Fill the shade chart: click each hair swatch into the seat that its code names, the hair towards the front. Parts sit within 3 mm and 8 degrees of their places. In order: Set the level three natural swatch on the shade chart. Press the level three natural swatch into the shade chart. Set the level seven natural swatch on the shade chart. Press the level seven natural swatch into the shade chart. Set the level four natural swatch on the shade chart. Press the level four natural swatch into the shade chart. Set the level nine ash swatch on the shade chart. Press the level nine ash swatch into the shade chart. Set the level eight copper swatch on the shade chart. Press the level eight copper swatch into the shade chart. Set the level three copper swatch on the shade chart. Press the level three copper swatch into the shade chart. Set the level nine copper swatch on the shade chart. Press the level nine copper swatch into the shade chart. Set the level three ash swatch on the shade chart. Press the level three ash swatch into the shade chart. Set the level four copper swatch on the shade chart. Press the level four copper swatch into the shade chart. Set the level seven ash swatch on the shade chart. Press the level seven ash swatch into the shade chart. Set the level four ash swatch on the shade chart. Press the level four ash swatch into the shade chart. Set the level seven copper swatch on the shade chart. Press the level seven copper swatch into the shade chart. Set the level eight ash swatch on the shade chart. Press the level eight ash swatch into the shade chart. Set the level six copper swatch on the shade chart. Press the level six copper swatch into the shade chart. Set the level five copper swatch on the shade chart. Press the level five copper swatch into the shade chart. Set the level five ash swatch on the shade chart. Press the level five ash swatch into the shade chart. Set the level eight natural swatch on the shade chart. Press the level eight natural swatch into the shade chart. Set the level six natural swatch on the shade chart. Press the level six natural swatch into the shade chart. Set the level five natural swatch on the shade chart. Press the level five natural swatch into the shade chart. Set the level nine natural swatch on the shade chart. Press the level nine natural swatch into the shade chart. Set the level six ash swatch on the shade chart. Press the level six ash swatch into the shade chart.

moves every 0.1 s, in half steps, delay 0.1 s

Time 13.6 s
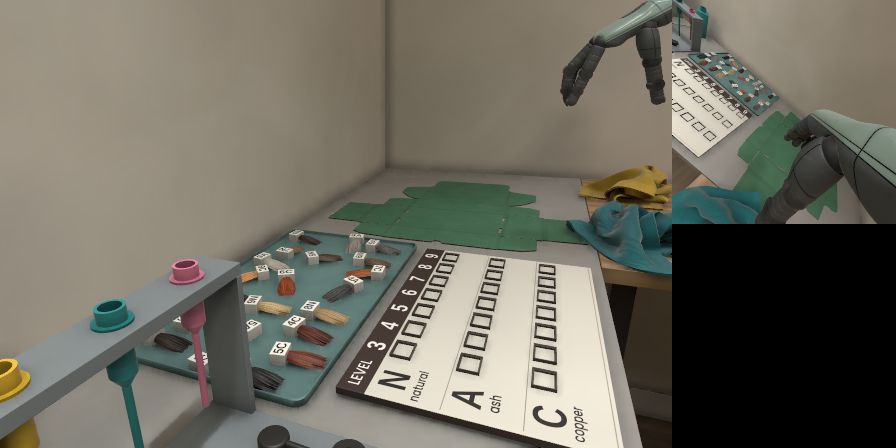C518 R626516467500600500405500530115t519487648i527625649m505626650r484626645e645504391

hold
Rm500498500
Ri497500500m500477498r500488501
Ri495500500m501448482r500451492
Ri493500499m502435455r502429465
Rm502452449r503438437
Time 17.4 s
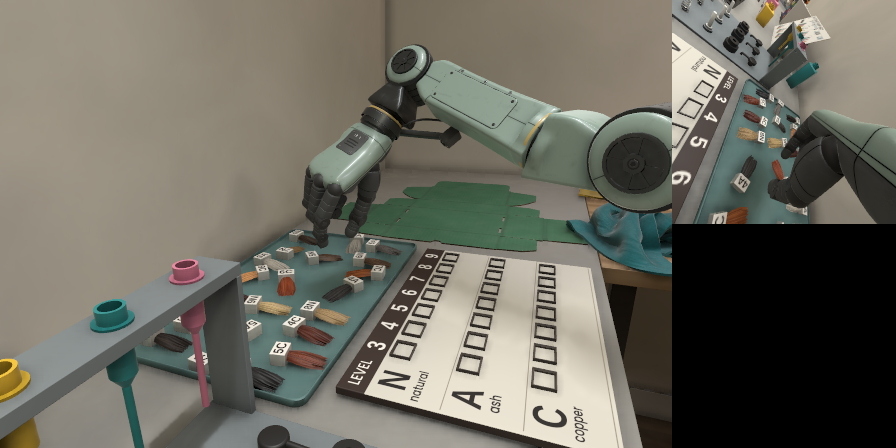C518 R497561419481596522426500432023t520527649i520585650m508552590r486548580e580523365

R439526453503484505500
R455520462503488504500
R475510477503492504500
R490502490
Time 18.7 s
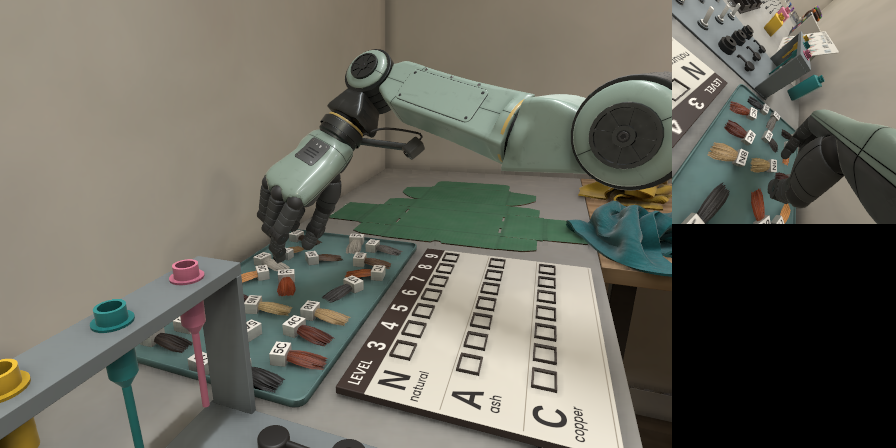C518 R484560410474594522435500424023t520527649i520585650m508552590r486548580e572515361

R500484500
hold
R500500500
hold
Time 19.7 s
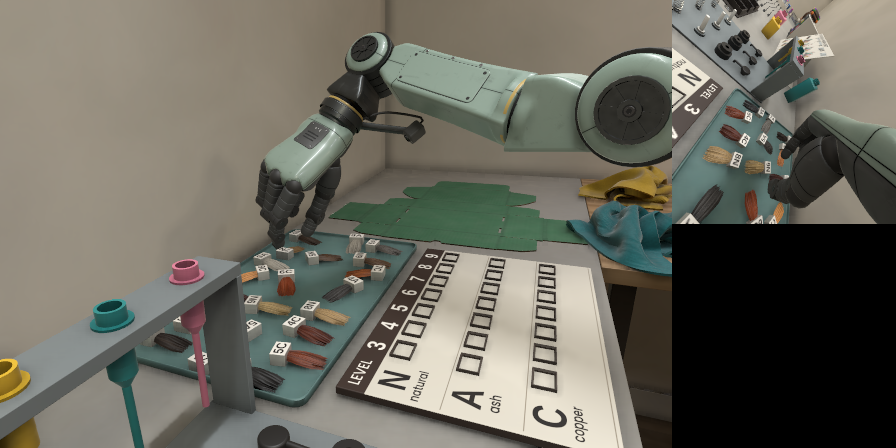C518 R484555409474594522435500424023t520527649i520585650m508552590r486548580e572511360

R503500493500498500500 B502500495
R500500490 B503500494
R498500488500498500500 B503500493
R497500484 B504500492
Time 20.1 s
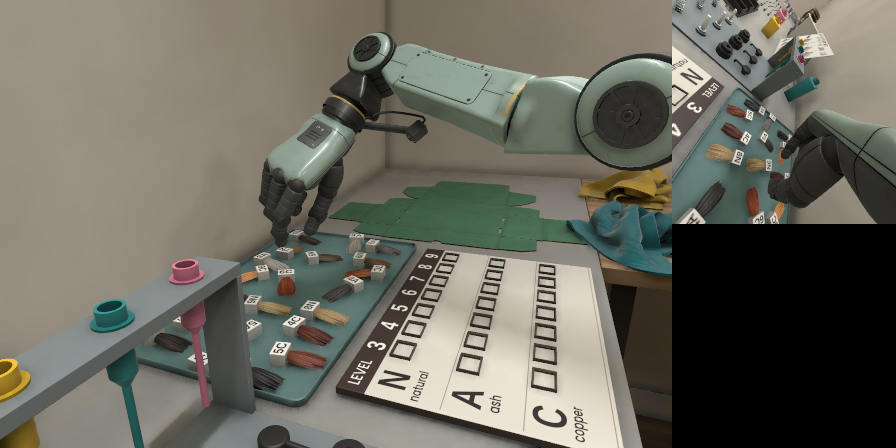C518 R485555410475594522434500425023t520527649i520585650m508552590r486548580e573512361

R496500482500498500500 B504500491
R495500478500496500500 B504500490
R495500475498496498500 B505500489
R494500473498496500500 B506500488
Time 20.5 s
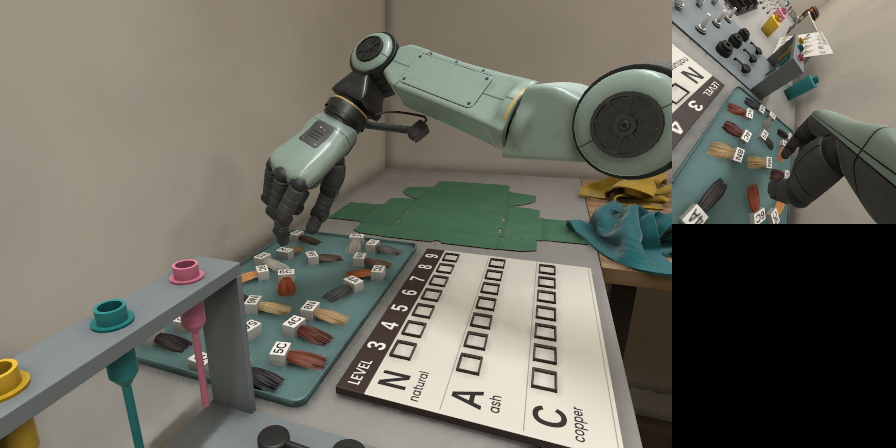C518 R486556412475594522434500425023t520527649i520585650m508552590r486548580e573514361

R492500471500496500500 B506500487
R493500469500494500500 B506500487
R493498465500494500500 B507500486
R492500463500494500500 B508500484
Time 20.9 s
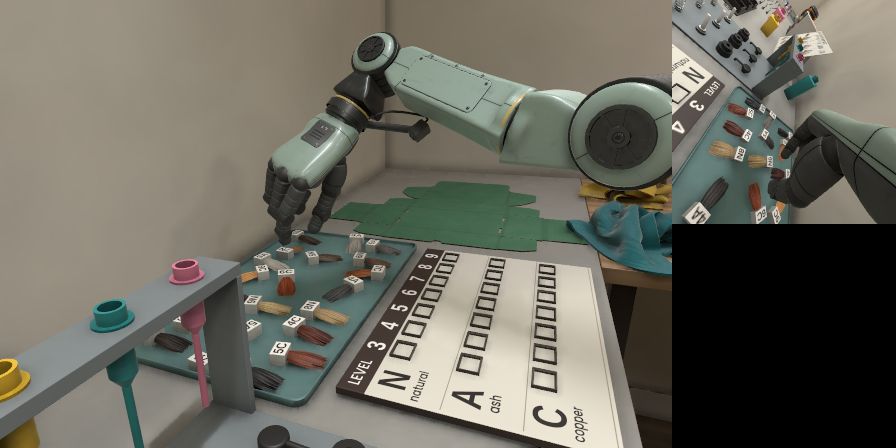C518 R486555412475594522434500425023t520527649i520585650m508552590r486548580e572517362

R490500463500494500500 B508500483
R490502461500494500500 B508500483
R489500455500494500500 B508500482
R488498453498492500500 B509500481
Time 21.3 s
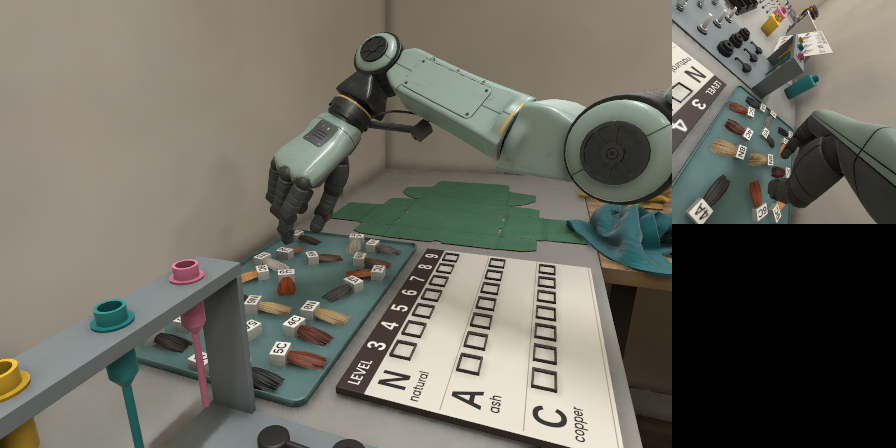C518 R487556413475594522433500426023t520527649i520585650m508552590r486548580e572521363

R488500451498492500500 B509500481
R485502450500492500500 B509500480
R485500450500492498500 B510500479
R485498448500492500500 B510500478
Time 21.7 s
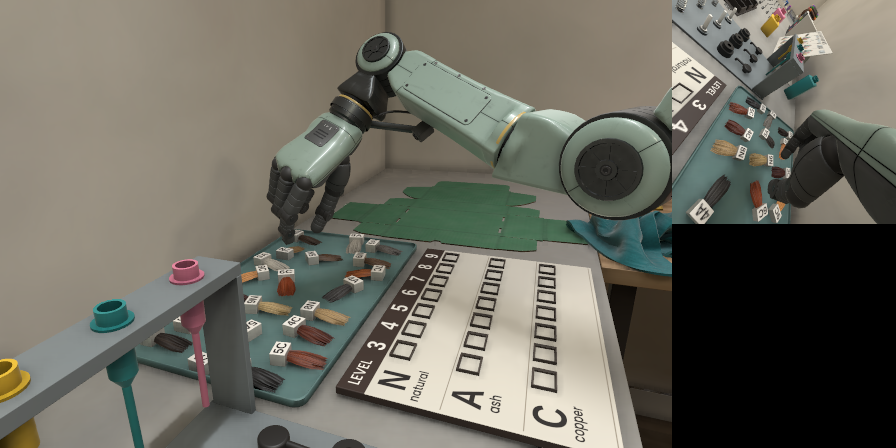C518 R487556413475594522433500426023t520527649i520585650m508552590r486548580e572525363

R485500446500492500500 B510500478
R484502444498492500500 B511500478
R484500442498490500500 B511500477
R484500442500490500500 B511500477
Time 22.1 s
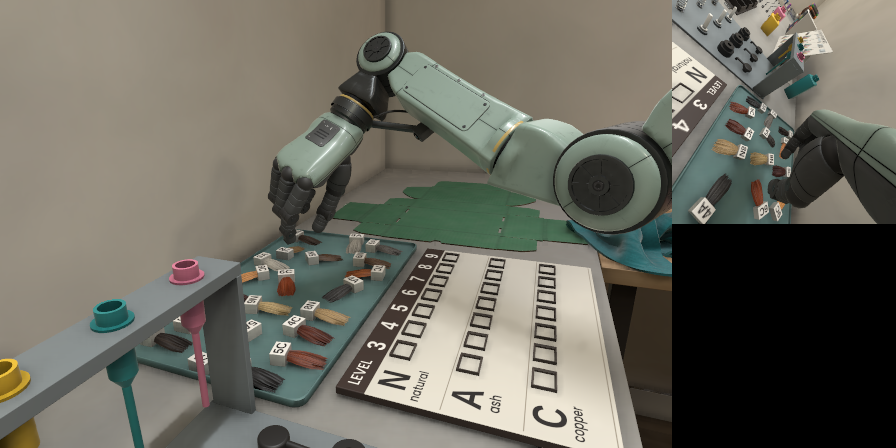C518 R488555413475594523433500426023t520527649i520585650m508552590r486548580e571528364

R483500440500490500500 B511500476
R481500439498490500500 B511500476
R483502440498492498500 B511500476
R483500438500490500500 B512500476
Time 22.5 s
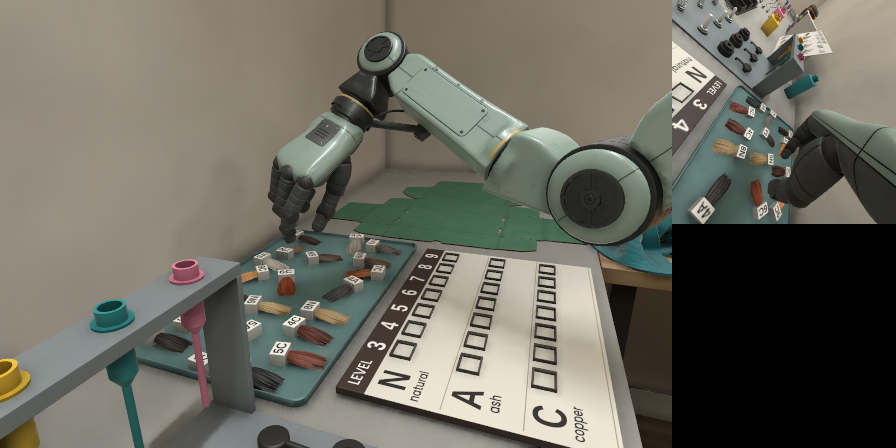C518 R488555413475594522433500426023t520527649i520585650m508552590r486548580e570532365

R481500437500490500500 B512500475
R481500437500490500500 B512500475
R481500437498490500500 B511500475
R483500436498490500500 B511500475
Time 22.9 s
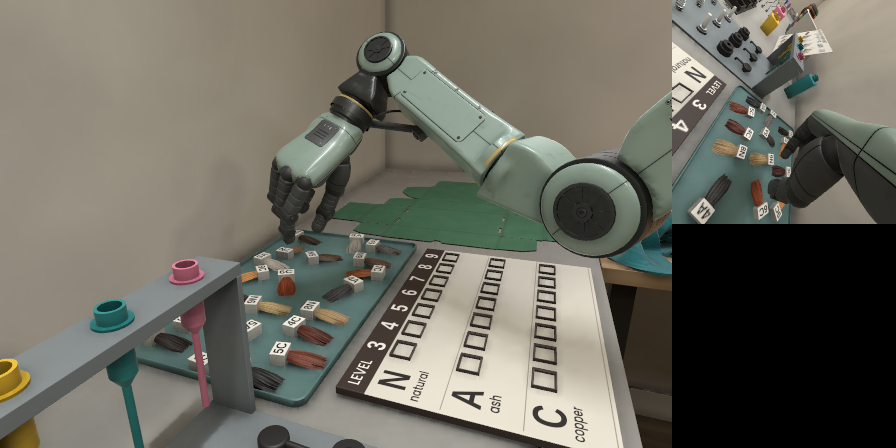C518 R488555413475594523433500426023t520527649i520585650m508552590r486548580e569535366

R483500436500490500500 B512500475
R480500435500490500500 B512500475
R478502435498490500500 B512500475
R481500437498490500500 B512500475
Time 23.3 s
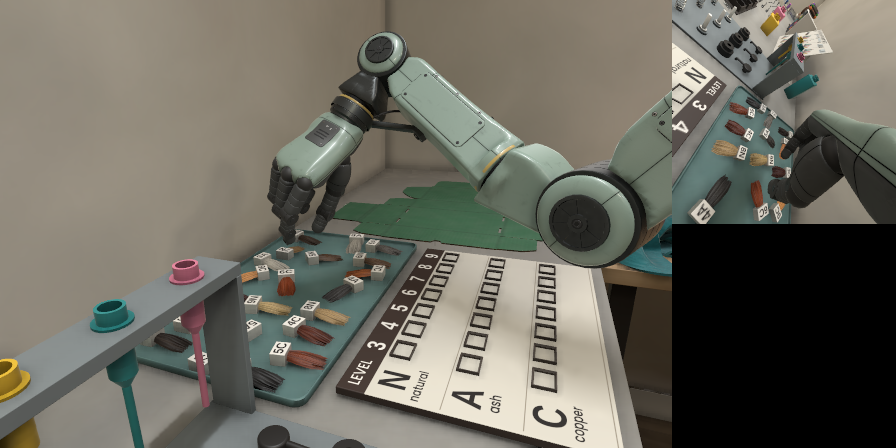C518 R488555413475594523432500426023t520527649i520585650m508552590r486548580e569539367

R483500436500488500500 B511500476
R481498437500488500500 B511500476
R481500437498490500500 B511500476
R481502439498490498500 B511500476
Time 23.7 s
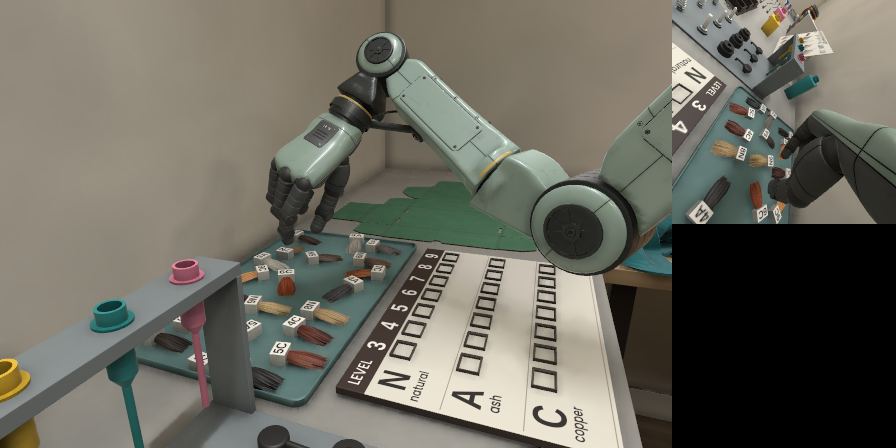C518 R487555412475594523433500426023t520527649i520585650m508552590r486548580e568541369

R481500439500490500500 B511500477
R481498439500490500500 B511500478
R483500440498490500500 B511500478
R482500442498492500500 B510500478
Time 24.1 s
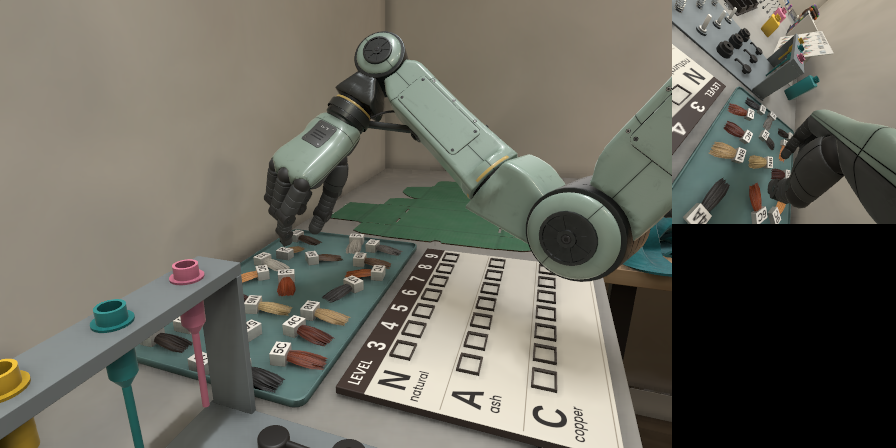C518 R487555411475594522433500425023t520527649i520585650m508552590r486548580e567543370

R482500444500492500500 B510500479
R485500446500490500500 B510500480
R485500446498490500500 B509500480
R483500448498492500500 B509500481
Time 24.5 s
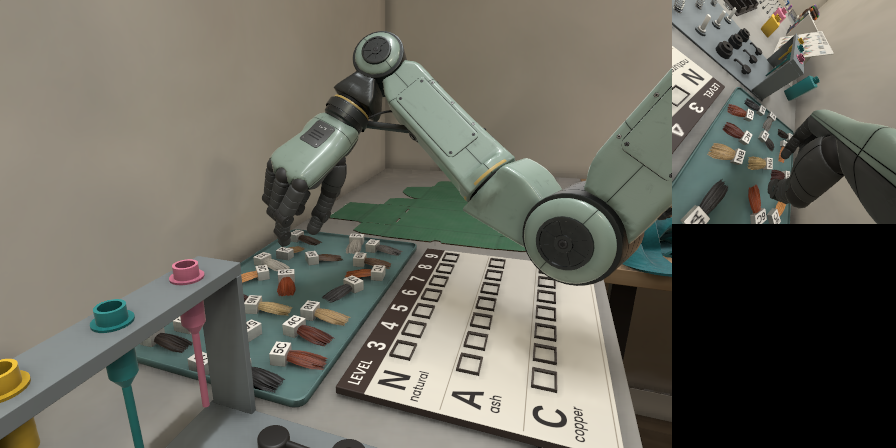C518 R486555411475594522434500425023t520527649i520585650m508552590r486548580e567545372

R485500450500492500500 B509500482
R485500450500492500500 B508500482
R486500454500492500500 B508500483
R487500456498492500500 B508500485
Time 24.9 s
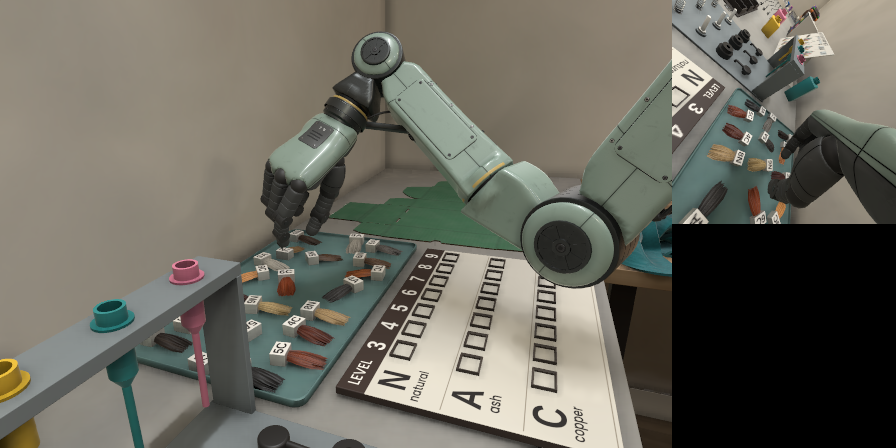C518 R486556410475594522434500425023t520527649i520585650m508552590r486548580e567547373

R485500458498494500500 B507500485
R486500460500494500500 B506500486
R488500462500494500500 B506500487
R490500463500494500500 B506500488
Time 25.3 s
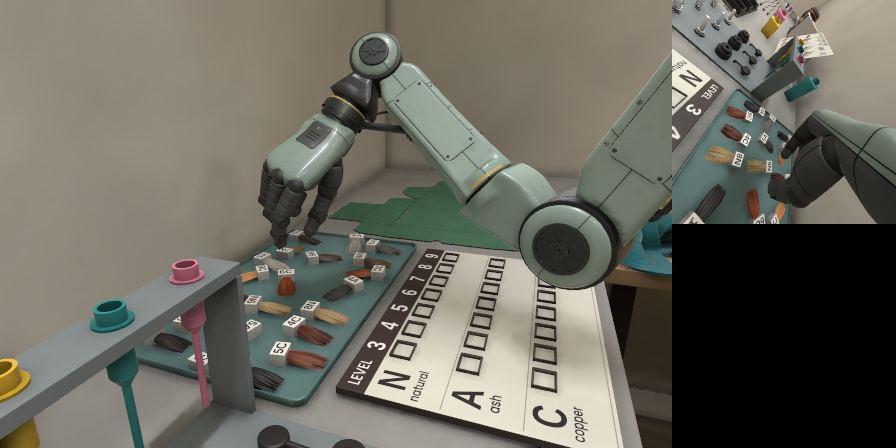C518 R485555409475594522434500425023t520527649i520585650m508552590r486548580e567547374

R491500467500494500500 B506500489
R490500469498494500500 B505500490
R490498471498496500500 B504500491
R493498475500496500500 B504500492
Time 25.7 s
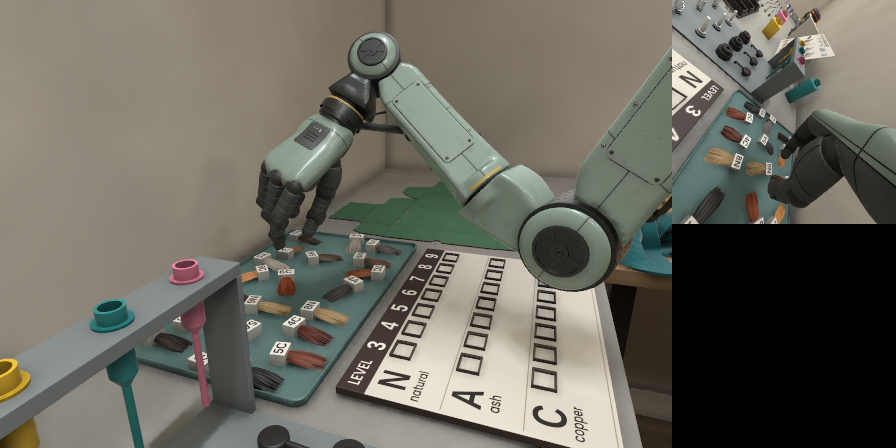C518 R484556408475594521435500424023t520527649i520585650m508552590r486548580e567548375

R493500477500496500500 B504500493
R492500481500496500500 B503500494
R493500485 B502500495
R495500485500498502500 B502500496
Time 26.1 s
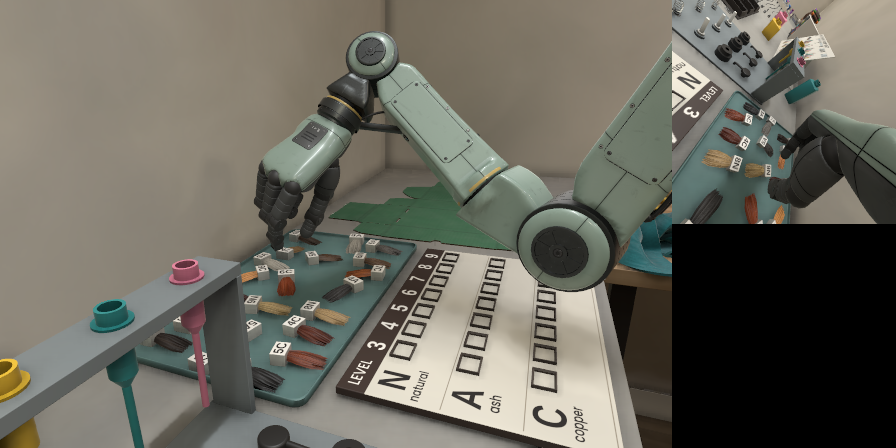C518 R484555407475594521435500424023t520527649i520585650m508552590r486548580e567549375

R497500486500498502500 B502500497
R498500490500498500500
R497500495
R497500495498498500500
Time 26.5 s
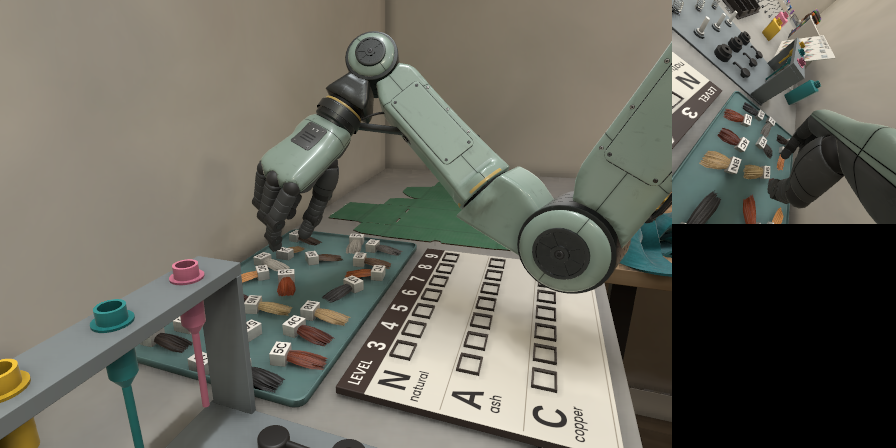C518 R483555407474594522436500423023t520527649i520585650m508552590r486548580e567549375

R497500495
hold
hold
hold
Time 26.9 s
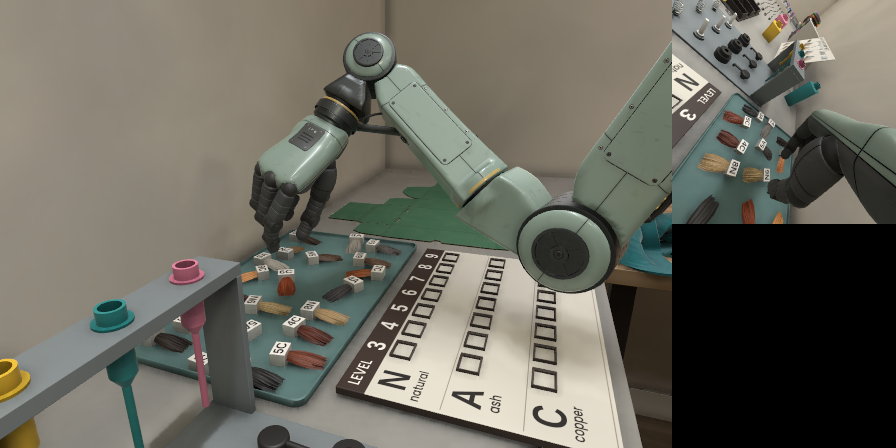C518 R483556406474594521436499423023t520527649i520585650m508552590r486548580e567549375

R480504494500496502500
R460510486502490502500
R438518478502486502500
R423522475503484505500
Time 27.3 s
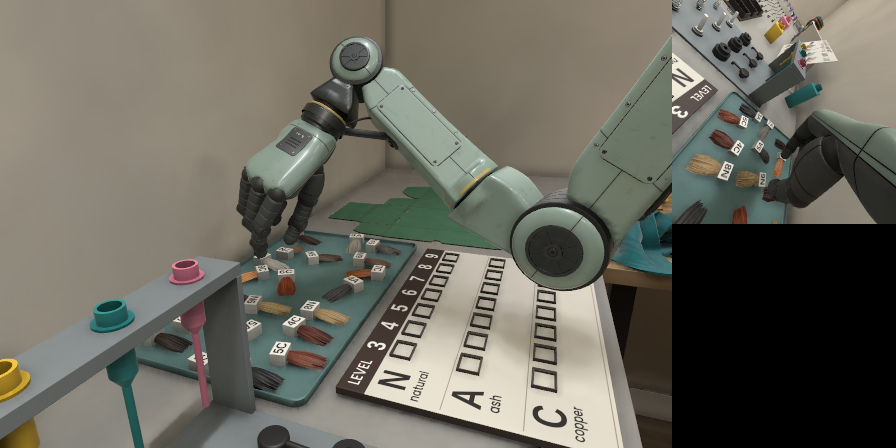C518 R477557403472594520440500420023t520527649i520585650m508552590r486548580e565548375

R415526473503482505500
R412528471503480505500
R410532470504478507500
R412536469504480507500
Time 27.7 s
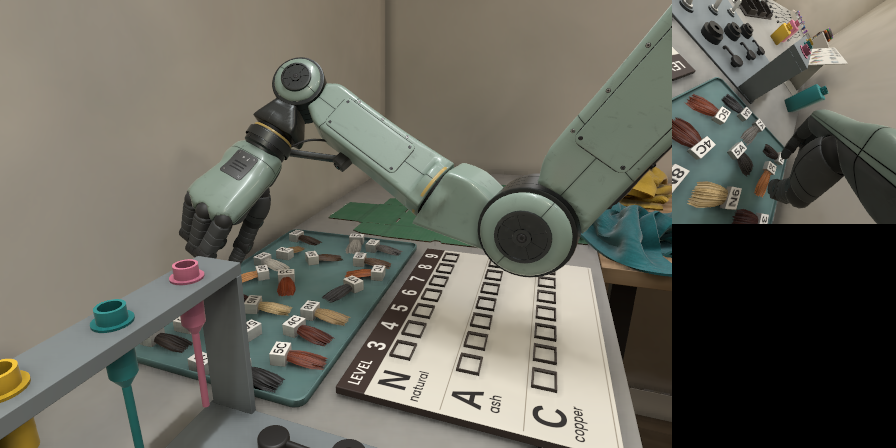C518 R457563397467593518453500412023t520527649i520585650m508552590r486548580e555544375

R417538472504480507500
R428538476504482507500
R449536482503486505500
R469534490501492506500
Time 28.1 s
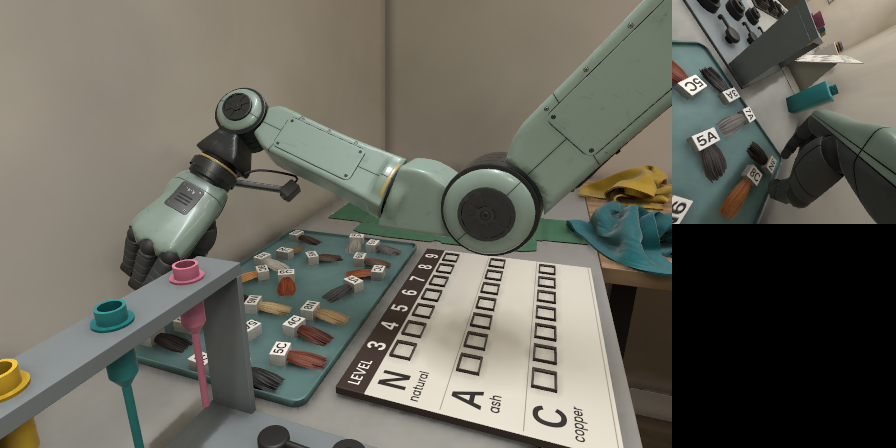C518 R440572391461591515466501406023t520527649i520585650m508552590r486548580e544537376

R487520497501496504500
hold
hold
hold
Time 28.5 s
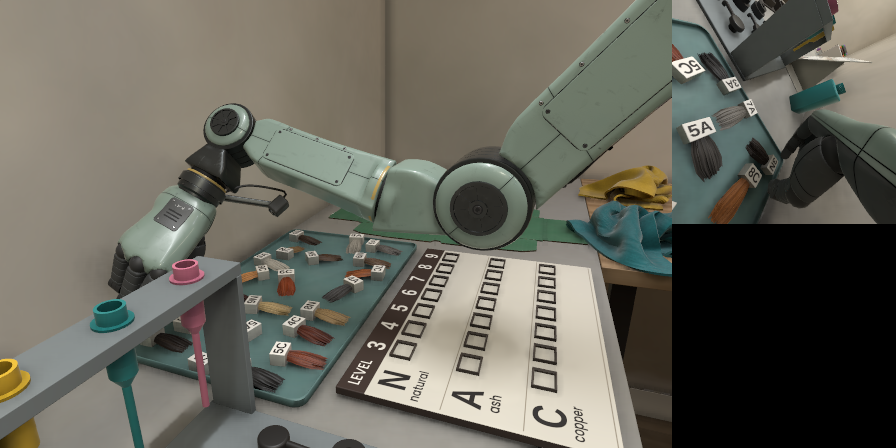C518 R437575390459590514469501405023t520527649i520585650m508552590r486548580e542535376

R499506494498504500500
R498514488498506500500
R498522488
R499524494t500502500i500498500
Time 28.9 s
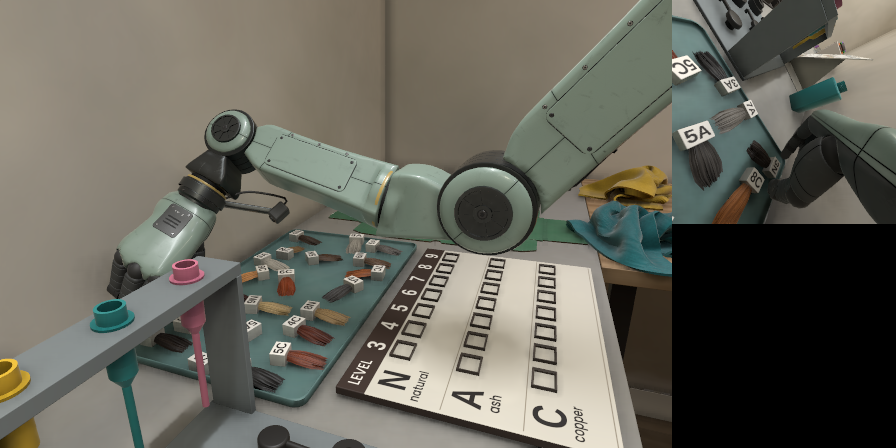C518 R437577389459590514466500406023t520527649i520585650m508552590r486548580e543536375

R500518498t500506500i501494500
R500508500t500509500i501491500
Rt500511500i501489500
Rt500503499i500496499m500500499
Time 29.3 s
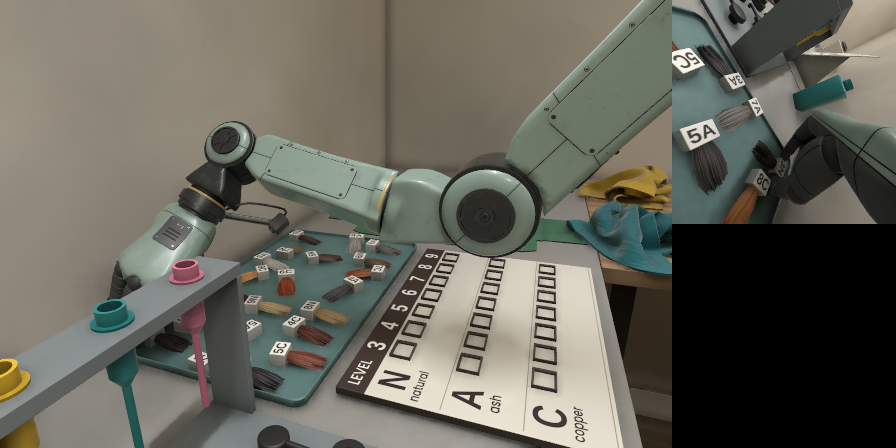C518 R436581388459590514466500406013t520533649i521579650m508552590r486548580e543537374

Rt500507498i501492498m500500497r500501497
Rt501513496i502487496m500499496r500500496
R500496500t501517495i502485495m500500496
R500478500t501517495i502484495m500500496r500500497
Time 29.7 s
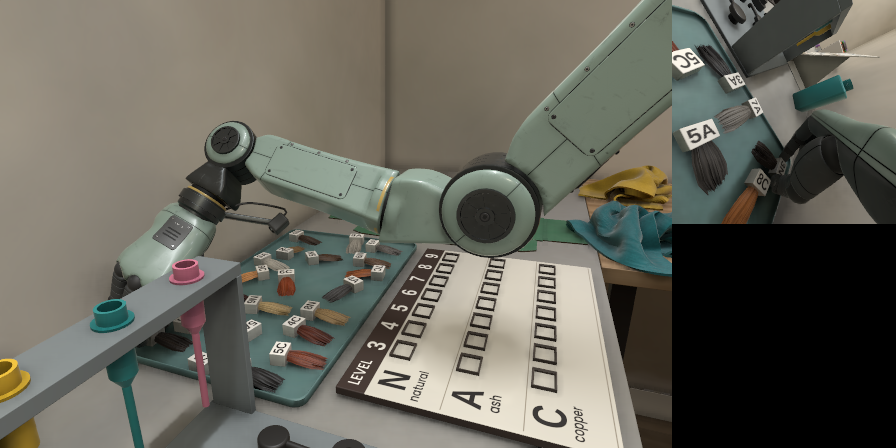C518 R436580388459590514466500406011t520535648i521577650m508552587r486548577e543537374

R506458499m500500496r500500497
R528446496500502500500t502516496m500500496r500500497
R554444493m500500496r500501497
R579462488m500500496r500501497
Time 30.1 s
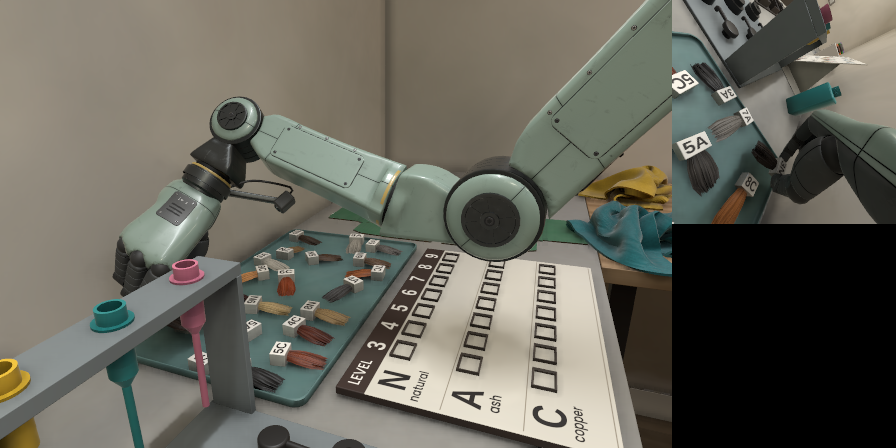C518 R441571388459590515465500406010t519535648i521576650m508552582r486548573e544538374

R599482485500502500500
R610496487m500500497r500501497
R611500491500502498500
R608502506m500501498r500501497
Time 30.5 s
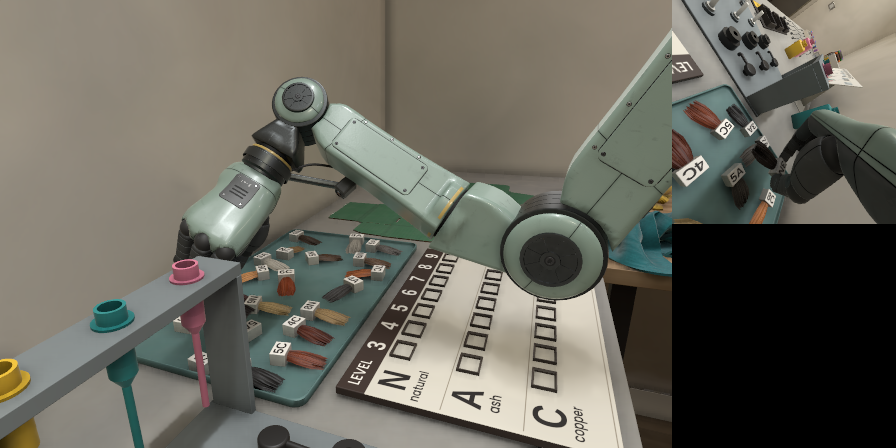C518 R462567385458590516464500407010t519535648i521576650m508552578r486550570e559547369

R603504525500502498500
R593508552m500502499r500502498
R583512564500502498500
R585514535
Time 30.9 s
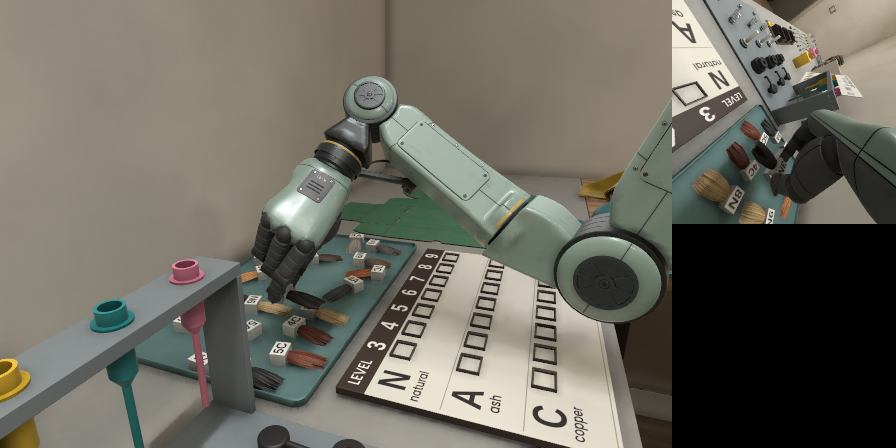C518 R484567392458589516463500407011t520535648i521576650m508554576r486551567e574553366

R593516493499502496500
R593512458500504498500
R591510438
R584510431502502498500
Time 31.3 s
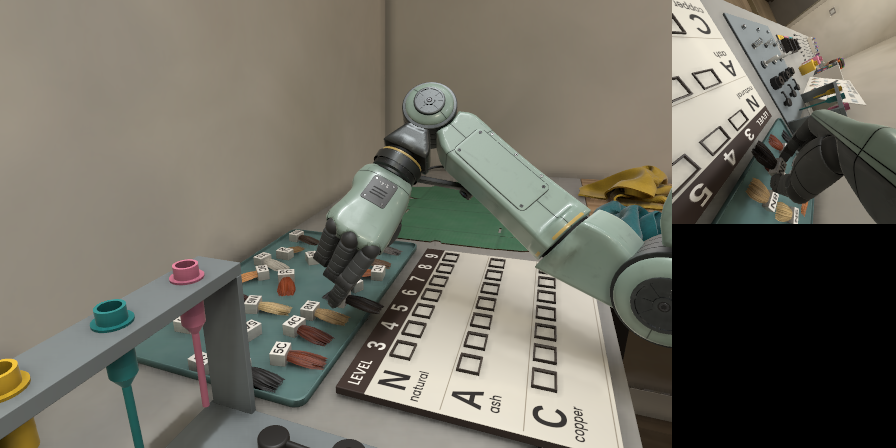C518 R503570389459590517461499408011t520535648i521576650m508554576r486552567e587557359

R574510435
R559510449
R541510463
R523506481498502498500
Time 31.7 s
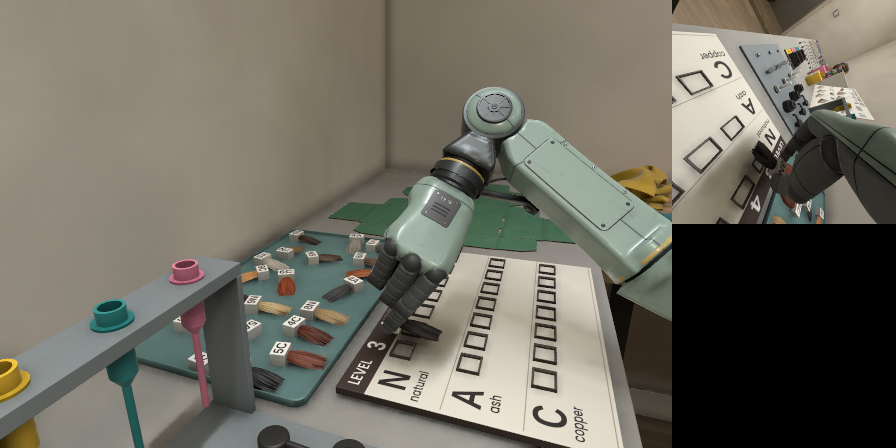C518 R518572377460590518460501408011t520535648i521576650m508554576r486552567e602558344

hold
hold
R498502500
hold
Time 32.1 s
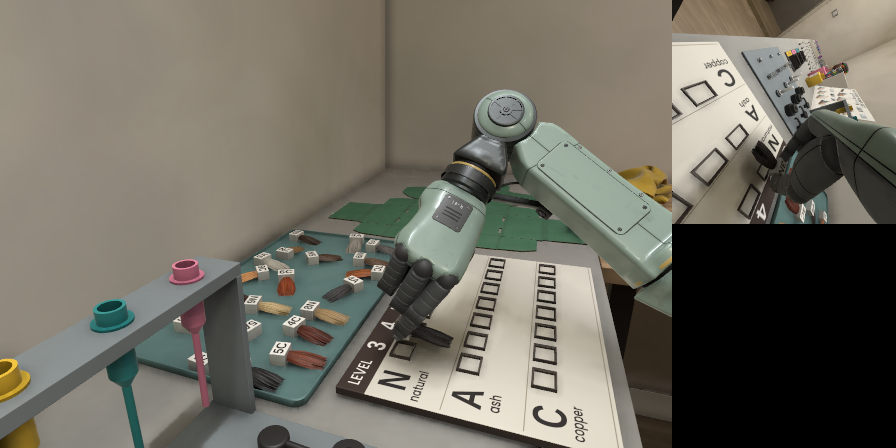C518 R520573375460590518459500409011t520535648i521576650m508554576r486552567e605558341

R500514498
R498526498500502500500
R498524498
R500518498
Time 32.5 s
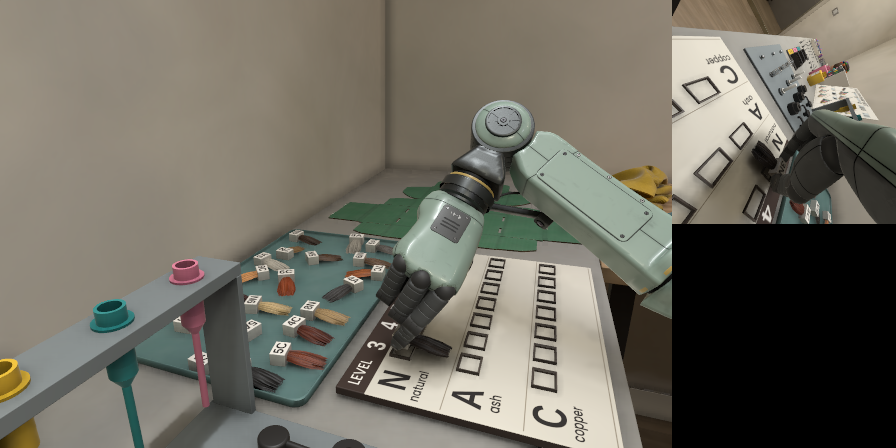C518 R520576375461590518459500409011t520535648i521576650m508554576r486552567e606558340

R502518498
R500516500t502512497i502488497
R500506500t501504499i501496499
R500502500t500499500i500501500
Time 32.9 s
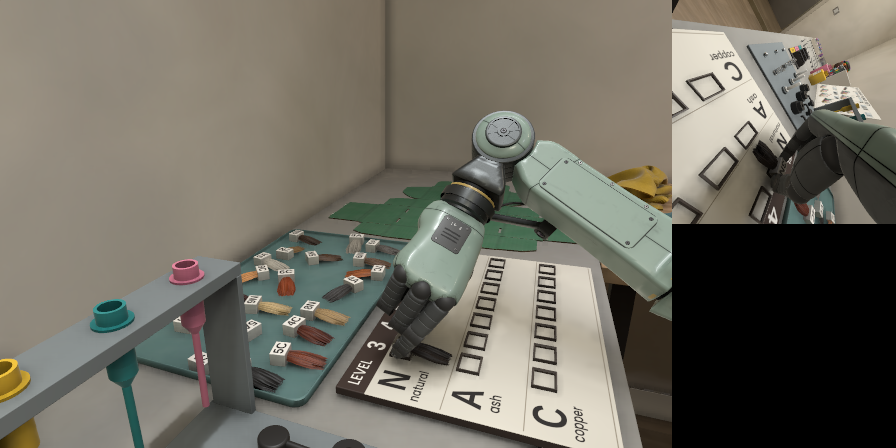C518 R520579375460590518459500409012t519535648i521577650m508554576r486552567e608558339

R498500500
Rt501499500i500501500
Ri500501500
Rt500497500i499503500
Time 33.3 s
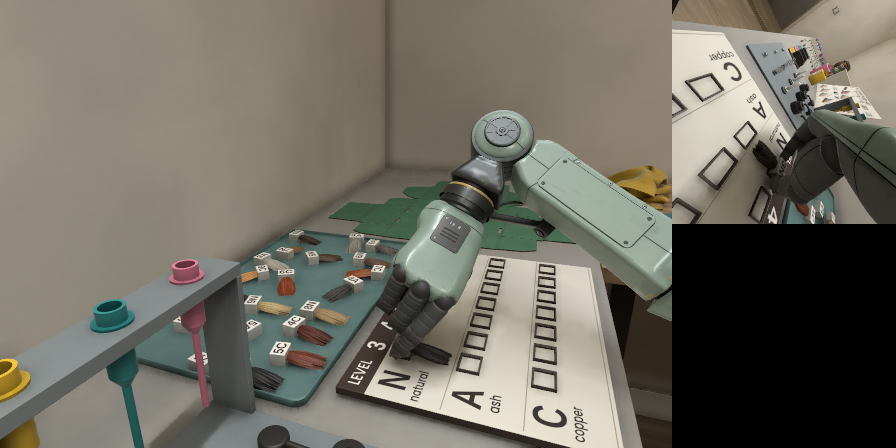C518 R520578375461590518458500409015t519533648i521579650m508554576r486552567e608558339

Rt500497500
Rm500500501r500500501
Ri500501500m500499506r500498505
R500496500m500500507r500496508
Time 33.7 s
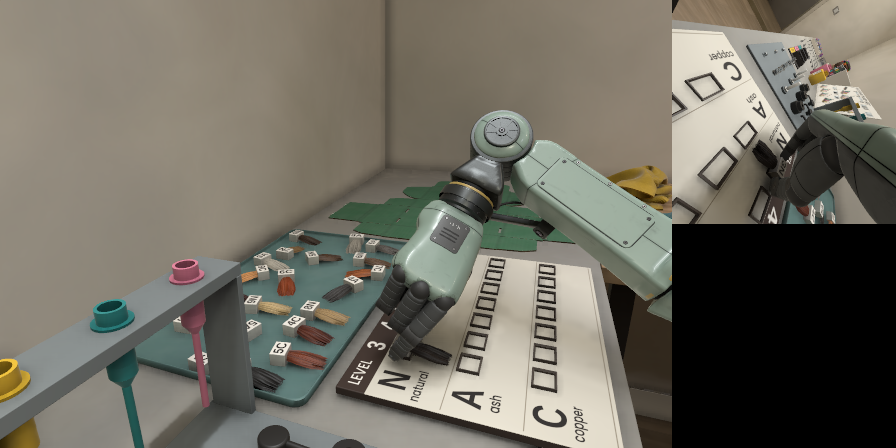C518 R520579375461590518459500409019t519530648i520581650m508554576r486552567e608558339

R500480500m500499505r500497508
R503466504502500498500m500497506r500499507
R512474518503500487500m500498505r500500505
R519490531507502476500m500500506
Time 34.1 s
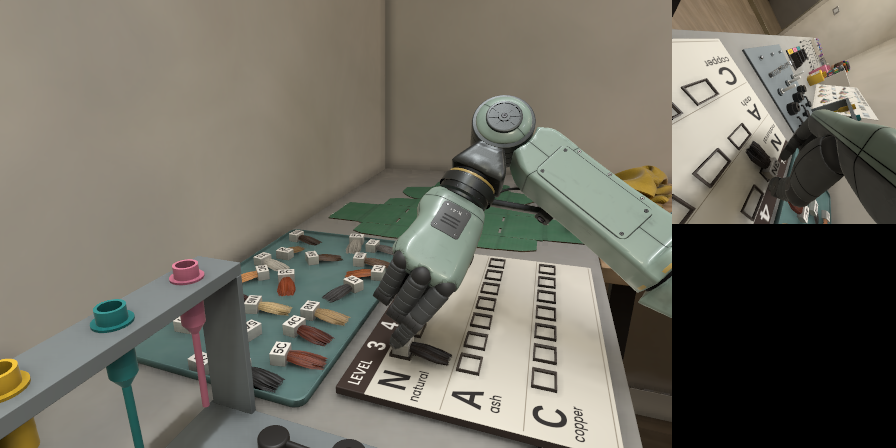C518 R520574375462591519459502409018t519530648i520582650m508552585r486549577e606558341

R514508526506502480500m500500503
R507522513m499501502r500500501
R506532507
R506546507m500501501
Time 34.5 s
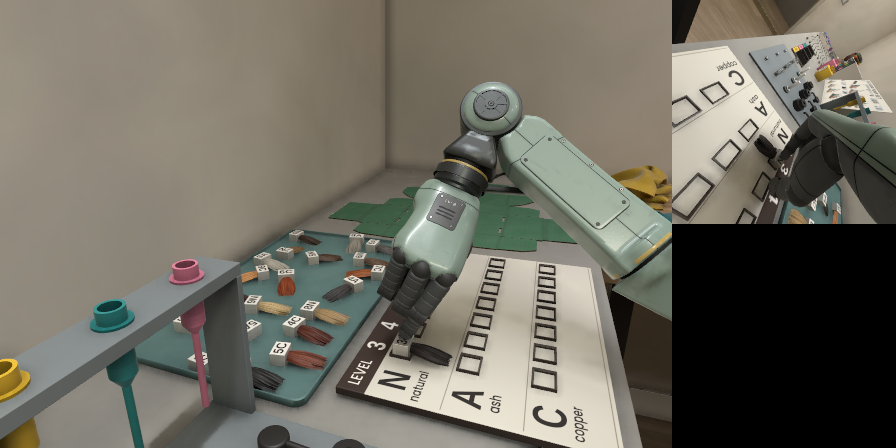C518 R523574380471593521459508409018t519530648i520583650m508552589r486549579e602558345

R506546509
hold
hold
hold
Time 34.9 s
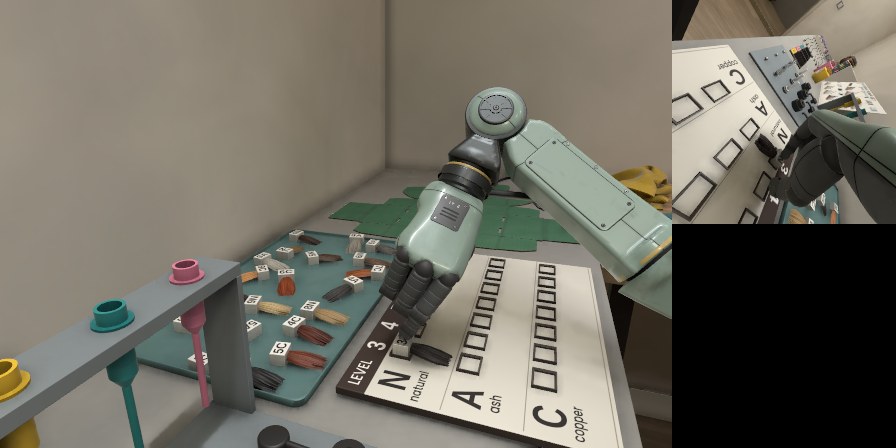C518 R523575380468593519459504409019t519530648i520584649m508553590r486549580e602558344

R500518500
R494496493506502489500t500497500i500500502
R482484481504508491500i500501501
R470476474502518491500
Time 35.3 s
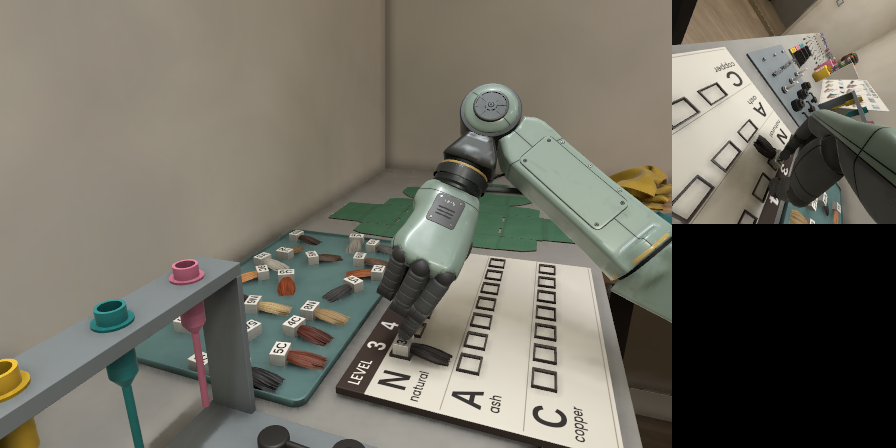C518 R522574379472594520457506410020t519529648i520583651m508553590r486549580e601559345

R456478474498528492500
R449486488494532493500i500501499
R471494528492534493500
R495496566491534494500
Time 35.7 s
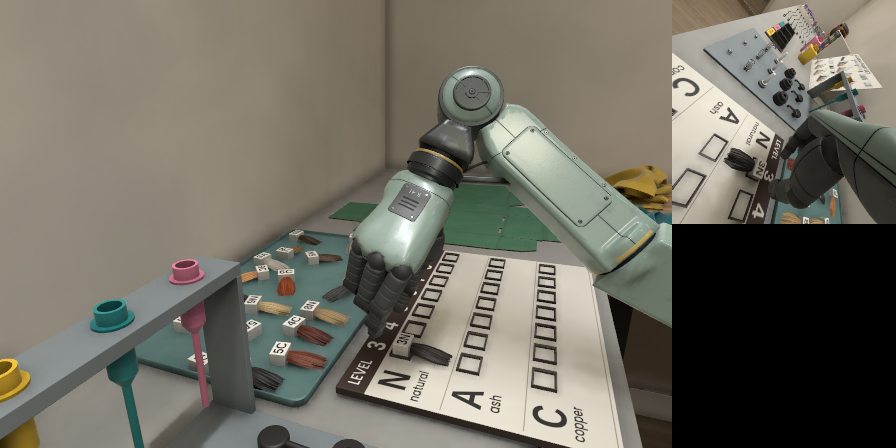C518 R514570376483596523439508421023t519527648i520585650m508553590r486549580e598559348

R505496583491534496500
R497496584491534496500
R482498581491534496500
R469500578493534495500
